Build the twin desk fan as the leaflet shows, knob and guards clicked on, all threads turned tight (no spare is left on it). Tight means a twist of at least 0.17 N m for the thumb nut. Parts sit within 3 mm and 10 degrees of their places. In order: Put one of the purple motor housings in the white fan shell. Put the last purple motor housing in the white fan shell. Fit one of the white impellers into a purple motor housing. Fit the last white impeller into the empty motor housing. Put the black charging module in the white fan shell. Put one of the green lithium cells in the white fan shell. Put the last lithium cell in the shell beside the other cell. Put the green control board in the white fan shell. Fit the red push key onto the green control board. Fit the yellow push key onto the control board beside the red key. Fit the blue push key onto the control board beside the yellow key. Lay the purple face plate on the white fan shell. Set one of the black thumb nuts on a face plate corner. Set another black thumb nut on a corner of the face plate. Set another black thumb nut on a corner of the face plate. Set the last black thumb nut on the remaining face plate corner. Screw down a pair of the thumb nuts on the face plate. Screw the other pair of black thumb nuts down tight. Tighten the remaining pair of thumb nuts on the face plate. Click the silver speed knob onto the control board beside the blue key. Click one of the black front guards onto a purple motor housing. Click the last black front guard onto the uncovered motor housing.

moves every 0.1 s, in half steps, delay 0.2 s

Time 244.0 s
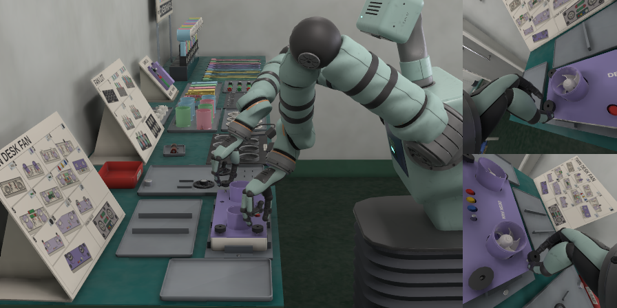C517 R491641640500600500416500446011t513524604i513556605m506537556e541577718 L508640576500600500579500561018t513483605i513439605m505464562e534542540

R503512499
R502508501
hold
hold
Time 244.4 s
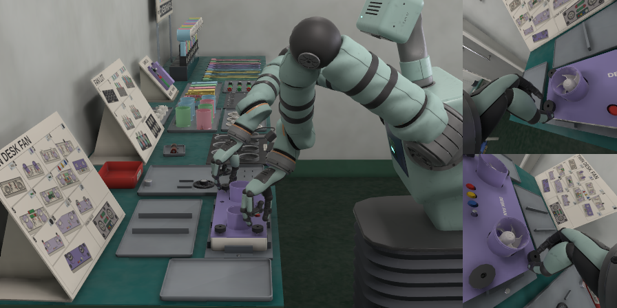C517 R491643641500600501416501446010t513524604i513556605m506537556e540578718 L508640576500600500579500561018t513483605i513439605m505464562e534542540

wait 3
Rt500502500i500497500
Rt500499500i500500501
Ri500501500
Rt500498500i500501500
Rt500498500i500502499
Rt500497500i500503500
Rt500497500i500502500
